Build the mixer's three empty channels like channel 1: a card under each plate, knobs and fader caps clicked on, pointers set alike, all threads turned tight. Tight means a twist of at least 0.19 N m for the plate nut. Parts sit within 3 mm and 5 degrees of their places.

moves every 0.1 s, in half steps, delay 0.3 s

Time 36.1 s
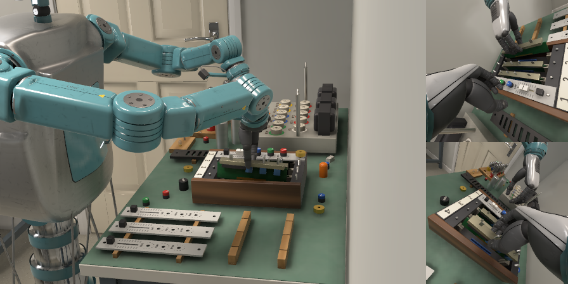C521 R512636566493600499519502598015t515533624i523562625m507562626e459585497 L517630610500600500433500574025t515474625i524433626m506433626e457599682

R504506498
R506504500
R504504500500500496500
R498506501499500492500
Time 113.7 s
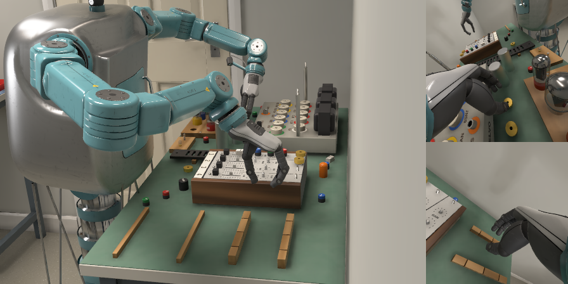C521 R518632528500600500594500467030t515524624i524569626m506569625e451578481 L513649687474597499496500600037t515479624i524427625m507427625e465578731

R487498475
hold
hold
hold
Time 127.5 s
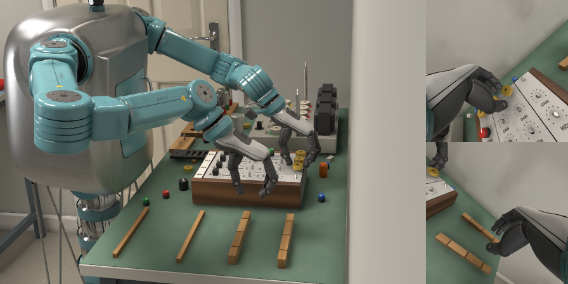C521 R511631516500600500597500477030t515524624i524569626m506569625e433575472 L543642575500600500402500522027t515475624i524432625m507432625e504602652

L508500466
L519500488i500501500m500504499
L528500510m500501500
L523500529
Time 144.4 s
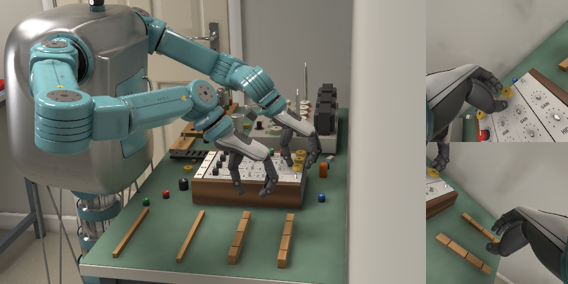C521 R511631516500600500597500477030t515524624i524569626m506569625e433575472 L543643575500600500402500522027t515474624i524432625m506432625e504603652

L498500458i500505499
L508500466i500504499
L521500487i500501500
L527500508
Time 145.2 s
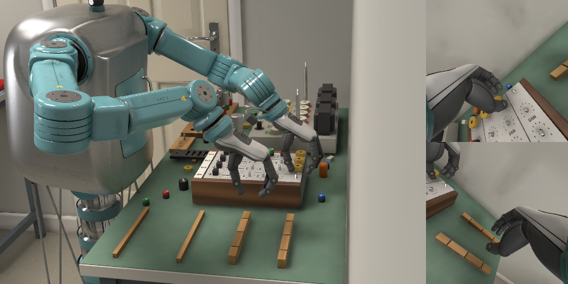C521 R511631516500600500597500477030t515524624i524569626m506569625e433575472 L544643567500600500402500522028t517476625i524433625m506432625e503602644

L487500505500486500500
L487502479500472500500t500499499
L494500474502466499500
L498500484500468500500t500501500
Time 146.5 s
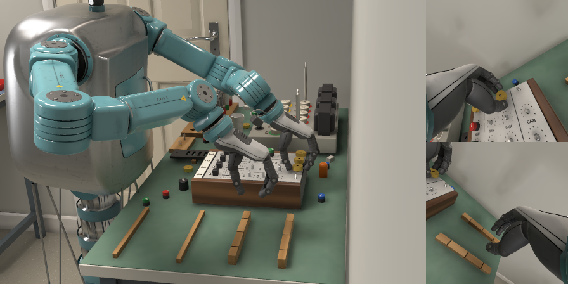C521 R511631516500600500597500477030t515524624i524569626m506569625e433575472 L542643570500600500400500495025t515474624i524433625m506433625e501603641

Lt503472488i498511495m499512494
L503500501500508500500t502474489i498511496m499511495
L503498501500522500500t502473489i498514496m499513495
L503498501500532500500
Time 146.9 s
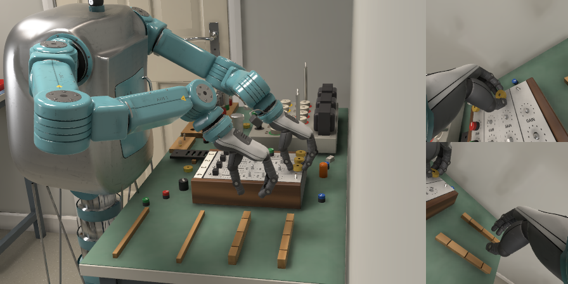C521 R511631516500600500597500477030t515524624i524569626m506569625e433575472 L542643570500600500400500496017t516469624i523437625m506437624e501603641

L503498501500534500500
L503498501500536500500e510492535
L503498501499536498500
L502498499499536498500
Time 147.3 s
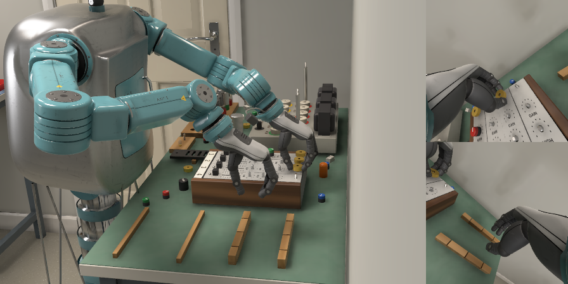C521 R511631516500600500597500477030t515524624i524569626m506569625e433575472 L542643570500600500401500512016t516469624i523437625m505439624e502603644

L502500499500536500500t499472489m501510496
L501498497500536500500
L501498497500536500500
L501498497498536501500
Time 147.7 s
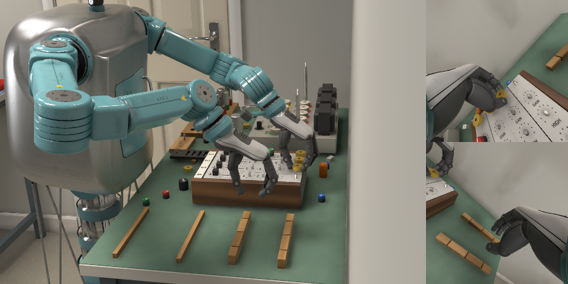C521 R511631516500600500597500477030t515524624i524569626m506569625e433575472 L542643571500600500407500537015t517469624i523437625m505440624e504602651

L498498496498536501500
L498498496500536500500
L498498496500538500500
L498498496500530500500
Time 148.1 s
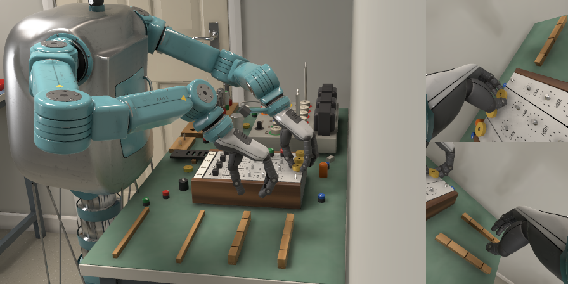C521 R511631516500600500597500477030t515524624i524569626m506569625e433575472 L542643571500600500419500559015t516469624i523436625m507440624e505601656

hold
Lt497472489m499509496
hold
hold
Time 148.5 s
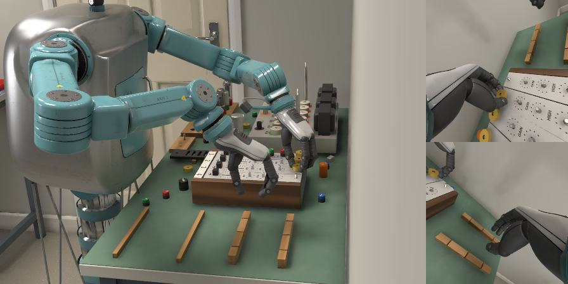C521 R511631516500600500597500477030t515524624i524569626m506569625e433575472 L543643571500600500434500576016t517469624i523436625m507440624e506600659

hold
L501500497498514501500
L501500497498528501500
L501500497500534500500t496473489i499514495
L500500496500534500500e507484501
L498498496500534500500
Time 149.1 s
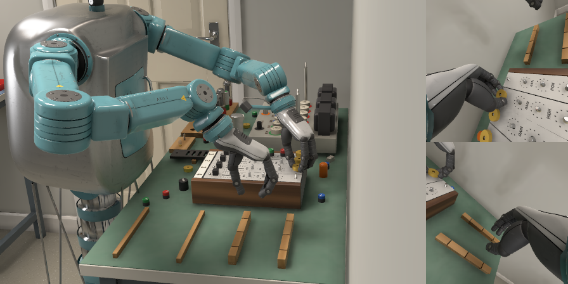C521 R511631516500600500597500477030t515524624i524569626m506569625e433575472 L542643571500600500438500578015t517469624i523437625m505440624e506600659

L499498498500534500500
L499500498500536500500
L499500498500532500500
L496500495500522500500
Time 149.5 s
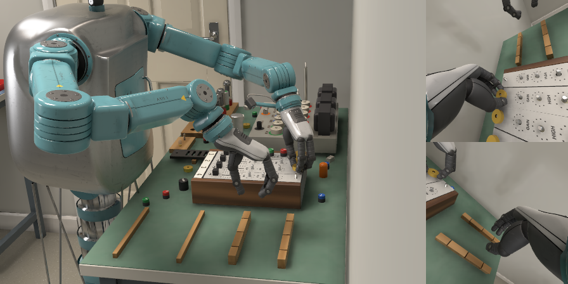C521 R511631516500600500597500477030t515524624i524569626m506569625e433575472 L542643571500600500458500591015t517469624i525437625m505440624e507597660

L494498496t506476491i496518494m500509497
Lt513479492i497516495m500509496
L492502501501500502500t512487495
Lt511489496i498514495m500510495
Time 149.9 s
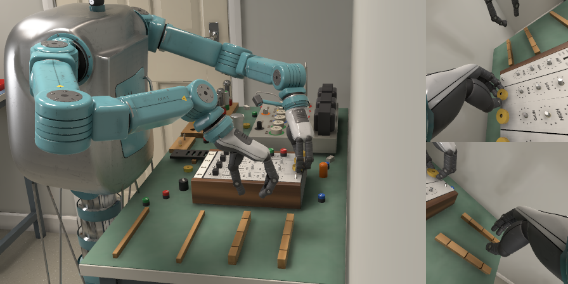C521 R512631516500600500597500477030t515524624i524569626m506569625e433575472 L543643570501600500477501597004t505459620i525437625m506444623e507596658

Li497515495m499510495
Lt511489496
hold
L498500501500500500500t510492498i497514495m499510496
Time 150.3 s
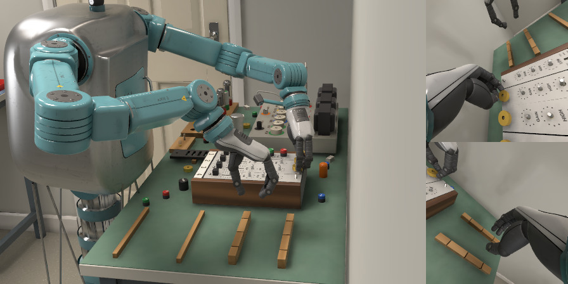C521 R512631516500600500597500477030t515524624i524569626m506569625e433575472 L544642570501600499478501598000t507449617i525440625m507444624e507596658

Lt510491497
Li497514495
L497500503m500512493
L498500501500500500500m500513493
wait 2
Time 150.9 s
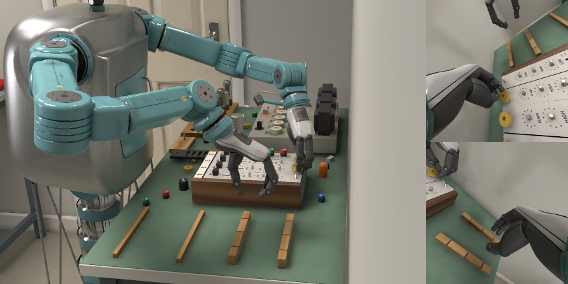C521 R511631516500600500597500477030t515524624i524569626m506569625e433575472 L544642569502600498478502598000t508449618i525442625m505443626e507596658

Lt508492496m499513494
L500502506m499512494
Lt508493496
Lt507501499i498504498m499506496
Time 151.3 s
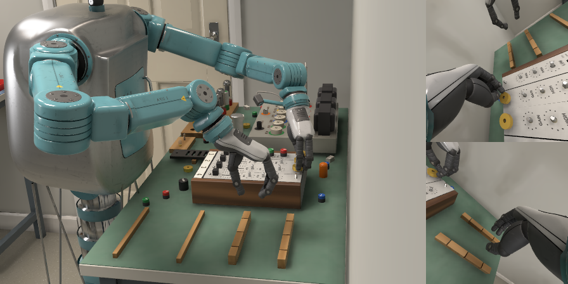C521 R511631516500600500597500477030t515524624i524569626m506569625e433575472 L544641568502600498479503598000t510448618i524445625m506443626e507596657

Lt505517504i500494500m500495499
Lt504527505i501487501m500487500
Lt503529506i501486501
Lt501527505
Lt500523504i500497500
Lt500520504
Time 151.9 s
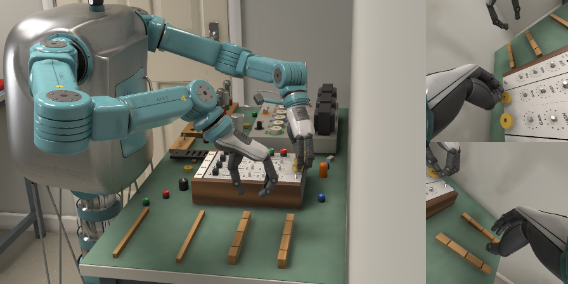C521 R511631516500600500597500477030t515524624i524569626m506569625e433575472 L544641569502600498479503598002t515457619i524440624m506438625e507596658

Lt499518503
Lt499498500m500501499
Lt499495500
Lt499493500
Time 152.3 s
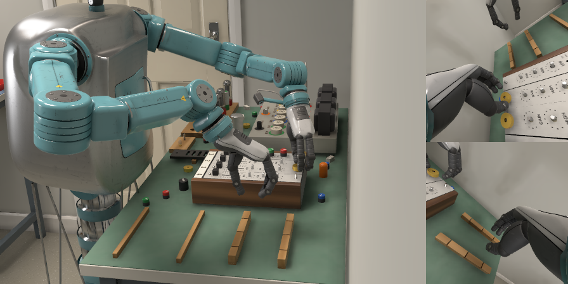C521 R511631516500600500597500477030t515524624i524569626m506569625e433575472 L544641569502600498479502598036t516482624i524431625m506430626e507596658

Lt499494500
hold
hold
Lt500499500
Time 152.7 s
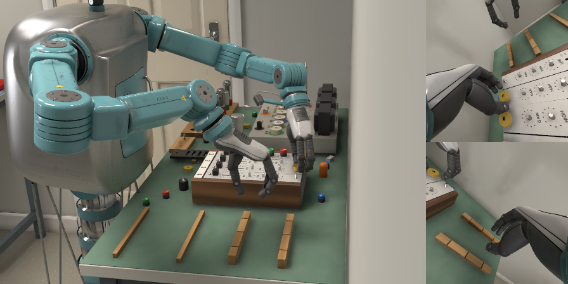C521 R511631516500600500597500477030t515524624i524569626m506569625e433575472 L544642569502600498478502598032t515479625i524431625m506431625e507596658

hold
L500500500501494502500
L494504502503464503500e496510506
L489506505503430503500
R500500500 L491504504501412502500
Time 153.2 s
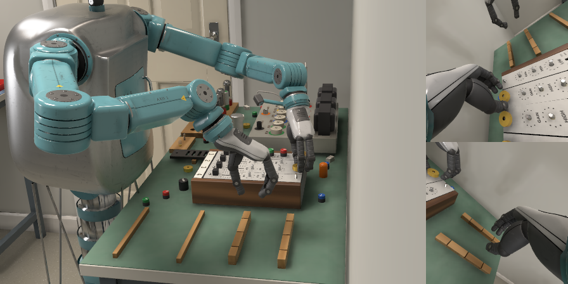C521 R511631516500600500597500477030t515524624i524569626m506569625e433575472 L544642569502600499478502597030t515476625i524431625m506431625e507596658

L496502502498406501500
L500500500500406500500
L499500498500406500500
L501500497499404498500
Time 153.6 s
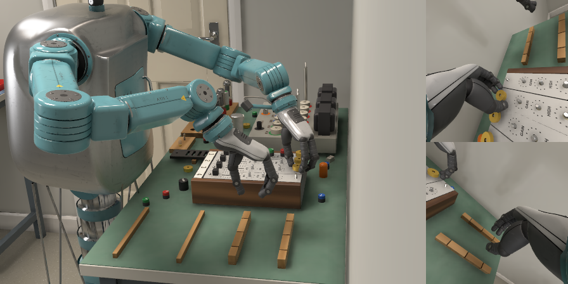C521 R511631516500600500597500477030t515524624i524569626m506569625e433575472 L542643570500600501433499574029t515475625i524431625m506431625e506599659

L500500500500408500500
L500500500502440499500
L498502501502476499500
hold
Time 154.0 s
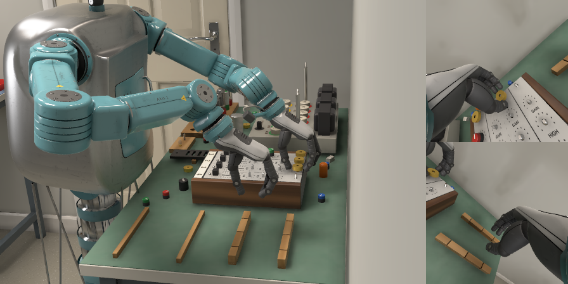C521 R511631516500600500597500477030t515524624i524569626m506569625e433575472 L542643570500600499401500514029t515475625i524431625m506431625e503603648

L500500500
Lt500497500i500501500m500502500
Lt500491500i500507500m500507500
L501500502t500488500i500511500m500512500
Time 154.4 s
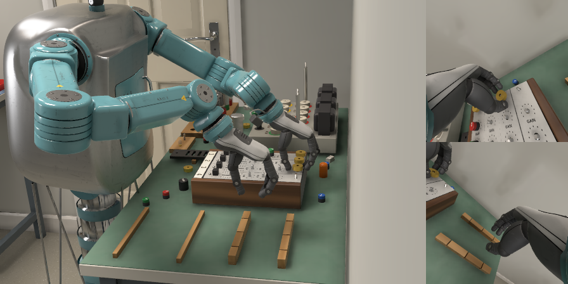C521 R511631516500600500597500477030t515524624i524569626m506569625e433575472 L542643570500600500400500495029t515475625i524431625m506431625e501603641

Lt500497500i500510500
Lt501493497i499499499m500500498
Lt502481493i498503497m500503496
Lt503470487i497508495m500508494
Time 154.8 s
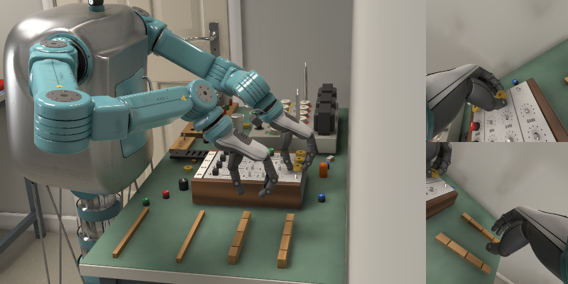C521 R511631516500600500597500477030t515524624i524569626m506569625e433575472 L542642570500600500400500496018t515471626i525438626m506438626e501603641

Li498511496m500510495
L504498500500502500500t503472489i498513496m499512495
L504498500500514500500t502473489
L504498500500528500500
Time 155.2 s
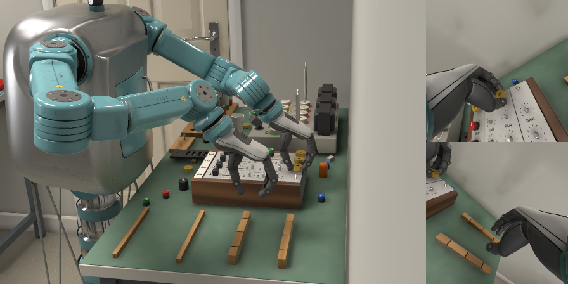C521 R511631516500600500597500477030t515524624i524569626m506569625e433575472 L542643570500600500400500496016t516468624i524437624m506437624e501603641

L503498501500536500500i498512496e512494534
L503498501499538498500
L504498500499538498500m500509496
L504498498500538500500
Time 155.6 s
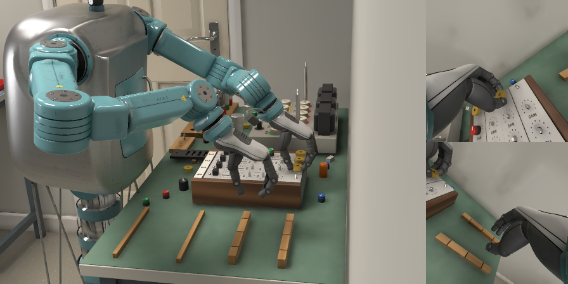C521 R511631516501600500597500477030t515524624i524569626m506569625e433575472 L542643570500600500400500509015t517469624i524437625m505439624e501603643

L504498498500540500500t496472489m501508497
L504498498498540501500
L504498498497540499500t493473489
L504498498499538498500
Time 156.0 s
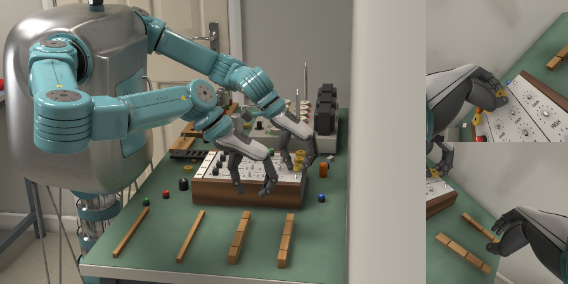C521 R511631516501600500597500477030t515524624i524569626m506569625e433575472 L542643571500600501407500536015t521468624i524437625m505440623e503603650

L504498500500524500500t491473488m500510495
L504498500500510500500
Lt490473488
hold
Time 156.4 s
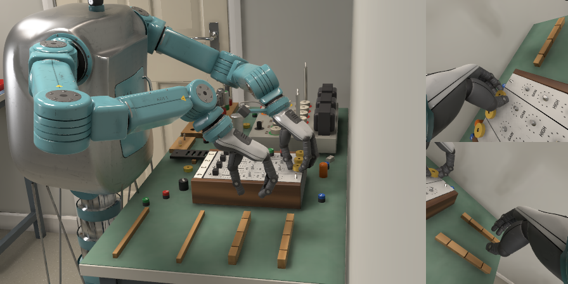C521 R511631516500600500597500477030t515524624i524569626m506569625e433575472 L542643570500600500419500559014t522468624i524438625m506439625e504602655

hold
L503498501500516500500
L504498500500528500500
L504498498499522498500
Lt492472488m500509496
